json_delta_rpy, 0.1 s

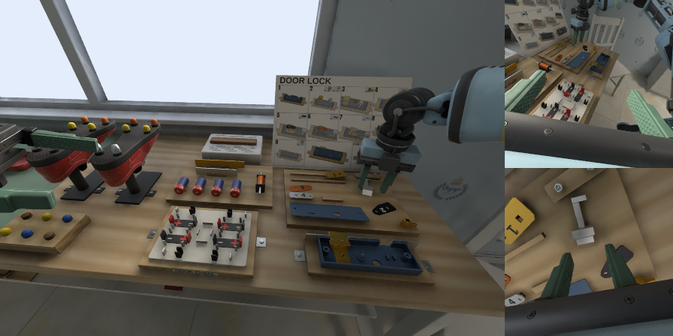R 558 -413 54, 0 0 -100, -56 -83 0, 43. L 495 168 250, 1 -96 -26, -100 -1 1, 110. Base. Camera 242 -19 399, 79 -18 -59, -22 -98 0

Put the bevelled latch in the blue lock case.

{"right": {"position": {"x": 1.0, "y": -0.1, "z": -6.0}, "rotation": {"roll": 0.1, "pitch": 0.1, "yaw": 0.0}, "grip": 0.31}}
